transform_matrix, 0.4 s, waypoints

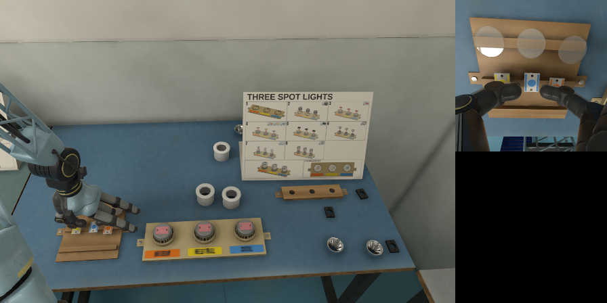R 510 144 33, 0 -3 -100, -1 -100 3, 26, tips 0 -26 158, 30 125 157, 0 23 160, -30 125 157. Base. Camera -16 -194 873, 69 -7 -72, -8 -100 2
matrix: 1.000 -0.014 0.002 0.510 -0.014 -1.000 -0.027 0.144 0.003 0.027 -1.000 0.033; gripper: 0.026; thumb: 0.000 -0.026 0.158; index: 0.030 0.125 0.157; middle: 0.000 0.023 0.160; ring: -0.030 0.125 0.157
base: 0.000 0.000 0.000

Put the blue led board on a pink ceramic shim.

matrix: 1.000 -0.016 0.003 0.510 -0.016 -1.000 -0.025 0.142 0.003 0.025 -1.000 0.017; gripper: 0.025; thumb: 0.000 -0.027 0.158
